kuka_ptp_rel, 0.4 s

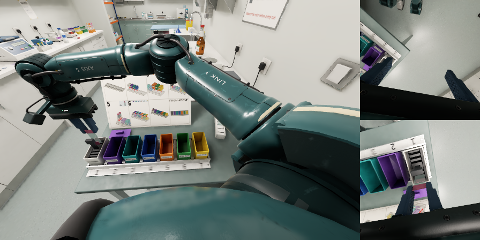R joints 102 -3 -101 61 -74 85 -88, 511 61 146, 0 0 -100, 50 86 0, 25. L joints -24 130 47 119 129 -86 52, 345 233 282, 0 0 -100, 0 100 0, 110. Torso joints 448. Base. Head -34 45. Camera 96 -46 469, 59 -40 -70, -57 -82 0

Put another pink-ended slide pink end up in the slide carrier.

R: PTP_REL {A1 -1.84, A2 -0.16, A3 -1.06, A4 0.21, A5 -1.09, A6 -1.63, A7 0.79}
R: GRIP(22.3)
